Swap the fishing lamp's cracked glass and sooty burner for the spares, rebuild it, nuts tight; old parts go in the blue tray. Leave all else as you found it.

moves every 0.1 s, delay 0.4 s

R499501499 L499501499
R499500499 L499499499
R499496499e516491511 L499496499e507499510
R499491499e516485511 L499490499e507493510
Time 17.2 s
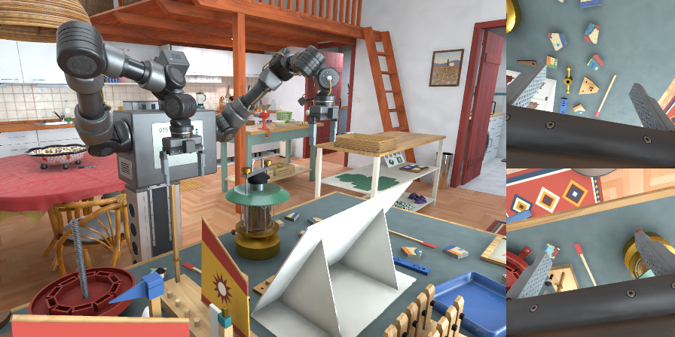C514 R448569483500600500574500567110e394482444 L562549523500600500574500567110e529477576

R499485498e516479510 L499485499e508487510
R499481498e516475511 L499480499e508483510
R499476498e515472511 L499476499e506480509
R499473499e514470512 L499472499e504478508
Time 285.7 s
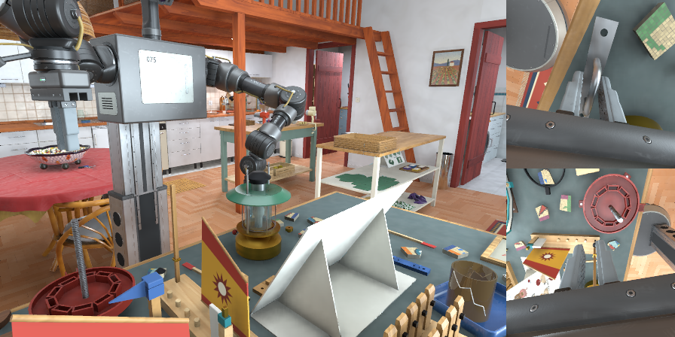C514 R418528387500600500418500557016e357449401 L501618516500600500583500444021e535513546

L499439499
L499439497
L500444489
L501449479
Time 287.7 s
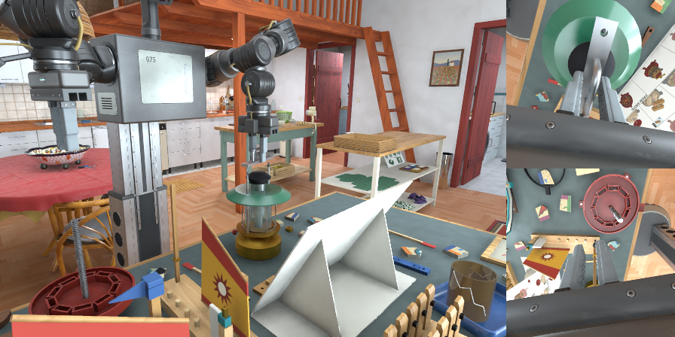C514 R418528387500600500418500557016e357449401 L504554475500600500583500444021e521461524

L500502498
hold
hold
hold
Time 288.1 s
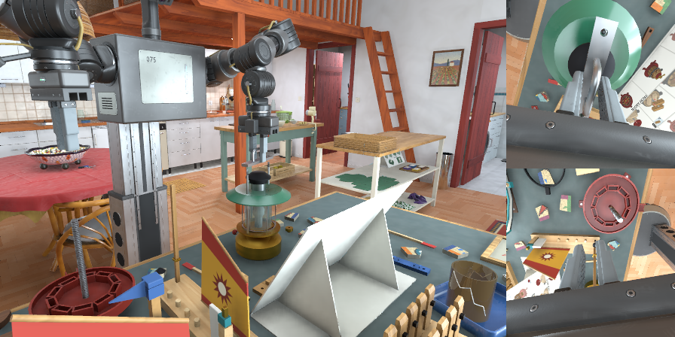C514 R418528387500600500418500557016e357449401 L504554476500600500583500444021e521461524

hold
L500506497
L501511497
L501515497500501500500
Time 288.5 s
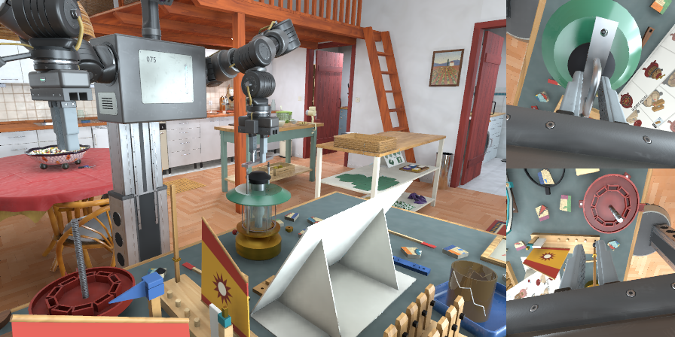C514 R418528387500600500418500557016e357449401 L504554476500600500583500444021e521461524

L500513498
L499509498
hold
L500501498
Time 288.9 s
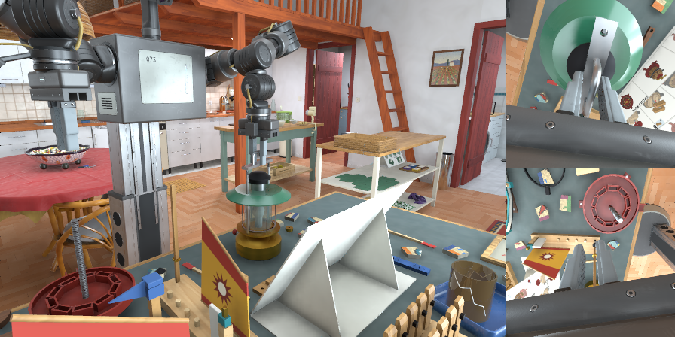C514 R418528387500600500418500557016e357449401 L504556475500600500583500444021e521462523

hold
hold
hold
hold
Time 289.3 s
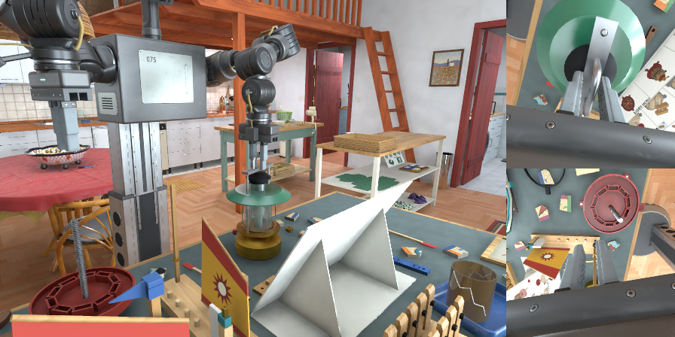C514 R418528387500600500418500557016e357449401 L504559475500600500582500443021e521465523

hold
L500500499
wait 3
L500501498
L500502498
L500504498
L500506498
L500508498
L499508498
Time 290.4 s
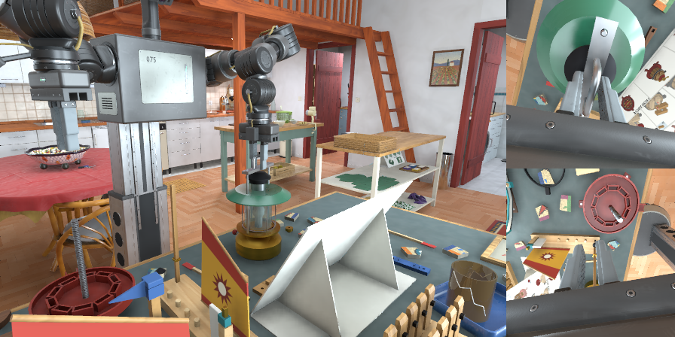C514 R418528387500600500418500557016e357449401 L504559475500600500582500443021e521465523

L499507498500499500500
hold
hold
hold
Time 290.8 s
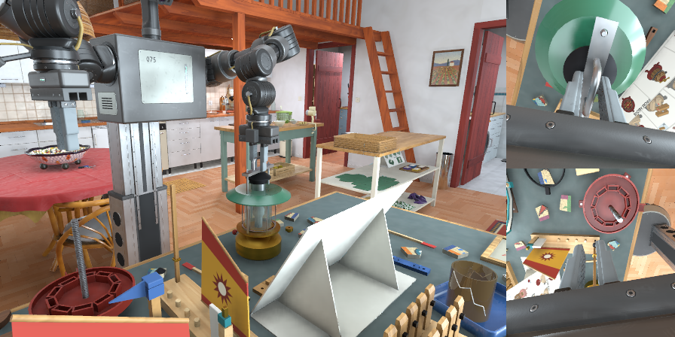C514 R418528387500600500418500557016e357449401 L504561475500600500582500443021e521466523

hold
L500504498501500500517
hold
hold
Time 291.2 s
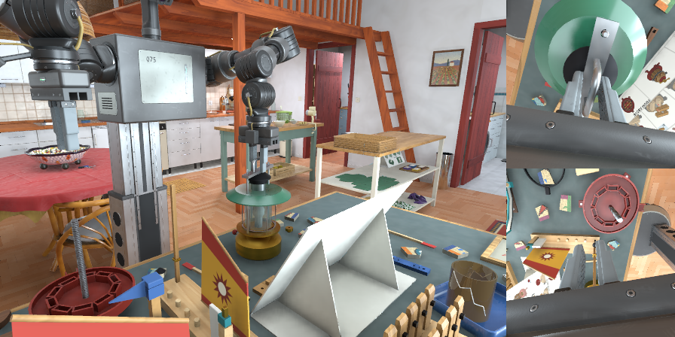C514 R418528387500600500418500557016e357449401 L504561475500600499583500444021e522466523

hold
hold
hold
hold
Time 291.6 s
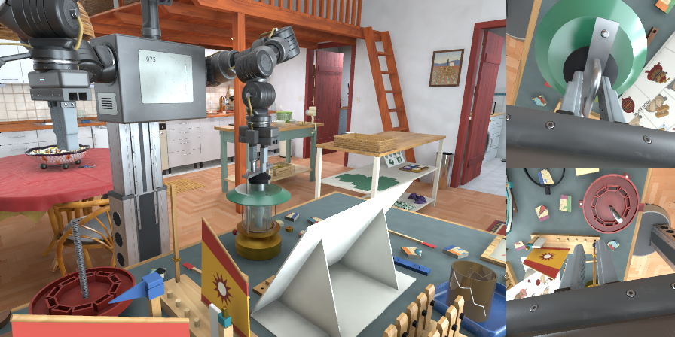C514 R418528387500600500418500557016e357449401 L504561475500600500583500444028e522466523

hold
L500489499
L500477499500501500500
L502463499500503500500
L504459503500508500497e510466525
L512464513500523500500
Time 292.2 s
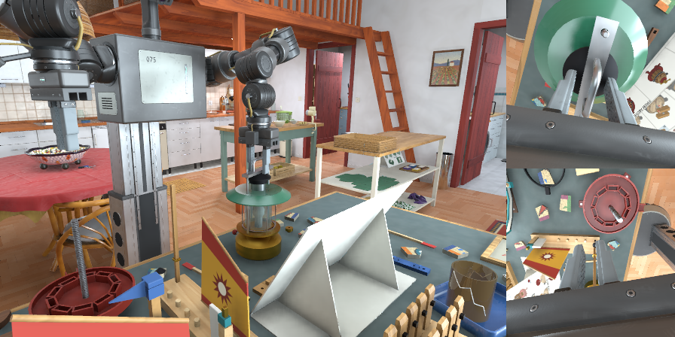C514 R418528387500600500418500557016e357449401 L504562475500600500583500444038e521467522

L521477524500540500500
L529493532500553500500
L533506535501557500500
L534520536501559500500e528497546
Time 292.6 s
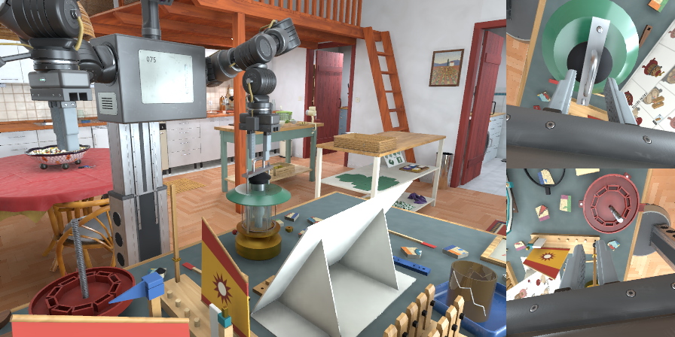C514 R418528387500600500418500557016e357449401 L505550476500600500580500440038e521458525

L533530534500557500500e527504543
L529539531500552500500
L523545527500546500500e529531535
L518550522500539500500e527537531
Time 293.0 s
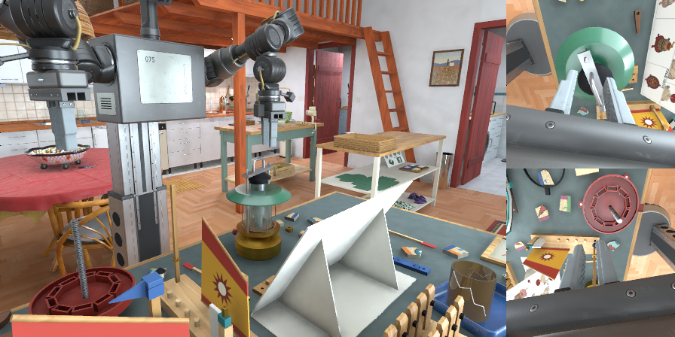C514 R417528387500600500418500557016e357449401 L514544487500600500531500405035e527450537

L515554518500532500500e525544528
L513556513500524499500e520547522
L510559510500519499500e518554521
L508560507500514499500e514557519
